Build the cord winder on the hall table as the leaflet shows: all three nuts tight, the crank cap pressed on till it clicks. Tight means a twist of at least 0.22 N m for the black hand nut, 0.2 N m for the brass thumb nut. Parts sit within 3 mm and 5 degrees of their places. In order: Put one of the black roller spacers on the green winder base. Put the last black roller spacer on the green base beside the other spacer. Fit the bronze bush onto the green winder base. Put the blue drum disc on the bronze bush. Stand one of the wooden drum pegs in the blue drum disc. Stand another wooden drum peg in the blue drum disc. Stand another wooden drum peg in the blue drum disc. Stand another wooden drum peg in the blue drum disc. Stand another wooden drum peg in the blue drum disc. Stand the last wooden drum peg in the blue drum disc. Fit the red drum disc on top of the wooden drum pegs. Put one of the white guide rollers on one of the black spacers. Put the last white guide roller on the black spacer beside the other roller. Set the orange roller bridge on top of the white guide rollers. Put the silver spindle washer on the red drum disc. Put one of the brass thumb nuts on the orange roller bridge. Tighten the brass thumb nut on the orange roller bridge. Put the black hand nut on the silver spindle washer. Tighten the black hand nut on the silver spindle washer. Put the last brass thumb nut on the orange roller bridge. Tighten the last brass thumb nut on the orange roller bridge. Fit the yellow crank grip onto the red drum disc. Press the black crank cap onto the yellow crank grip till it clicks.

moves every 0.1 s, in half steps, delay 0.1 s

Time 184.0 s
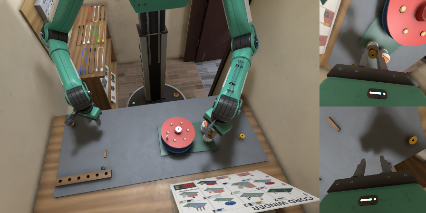C557 R416697351501600499405501531044e371630434 L558688333500600500436500577035e595632420

L502500502498402500500
L501498504498390500500
L500498504500388500500
L500498502500386500500
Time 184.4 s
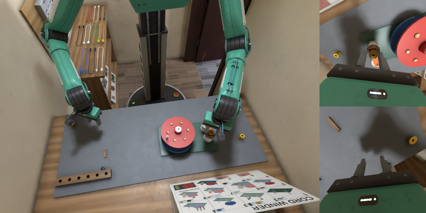C557 R416697351501600499405501531044e371630434 L558688334500600500401500516035e586638423

L502500502500388498500
L501500504500388498500
L500498502498388500500
L500498502498386500500
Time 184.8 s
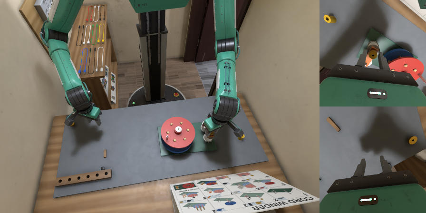C557 R416697351501600499405501531044e371630434 L558688334500600500421500438035e574642426

L502498502500386498500
L502498502500388498500e441506501
L502500502500390500500
L502498502500412500500
